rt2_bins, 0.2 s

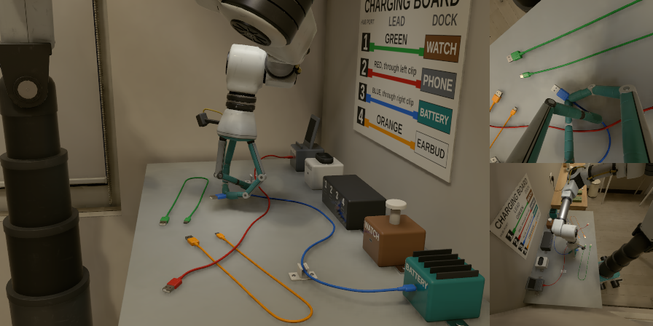R 354 -131 3, -16 -3 -99, 96 22 -17, 31, tips 0 53 154, 6 -2 168, -5 -3 168. Base. Camera -8 -1017 362, 40 88 -27, 91 -41 0

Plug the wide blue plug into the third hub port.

0 118 128 146 128 128 88 203 128 128 128 128 128 128 128 128 128 128 128 128
